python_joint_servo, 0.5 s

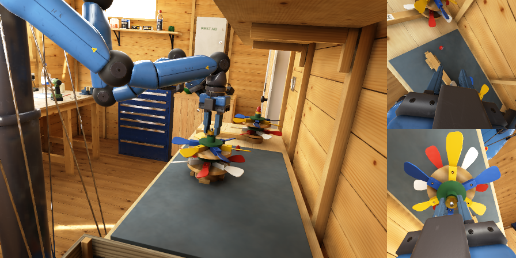R joints -38 43 59 0 -102 145, 550 149 190, 0 0 -100, -96 29 0, 29. L joints 20 -2 129 1 -84 30, 505 371 254, 65 23 -73, 63 -69 35, 41. Torso joints 836. Base. Camera 660 -696 432, -20 94 -27, 97 22 8
right.servo_j([-0.658, 0.756, 1.029, 0.000, -1.781, 2.524])
right.gripper.move(0.029)
left.servo_j([0.354, -0.038, 2.253, 0.010, -1.459, 0.515])
left.gripper.move(0.041)
torso.move(0.836)
base.move(0.000, 0.000, 0.000)

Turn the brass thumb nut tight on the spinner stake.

right.servo_j([-0.658, 0.755, 1.028, -0.002, -1.779, 2.911])
right.gripper.move(0.044)
